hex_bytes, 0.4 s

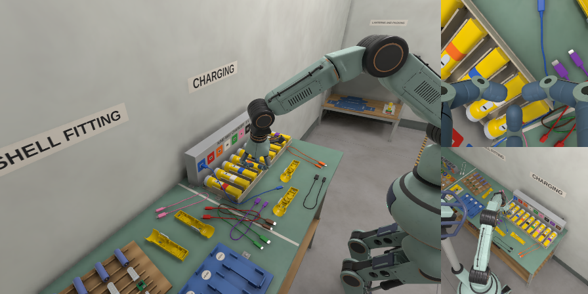R 118 547 725, 1 97 23, -29 22 -93, 18, tips 0 -17 132, 15 8 133, -15 8 133. Base. Camera 679, -2 53 85, 100 4 0

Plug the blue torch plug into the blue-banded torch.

A267809099579FADAFDF0800800800800800800800800800800800800
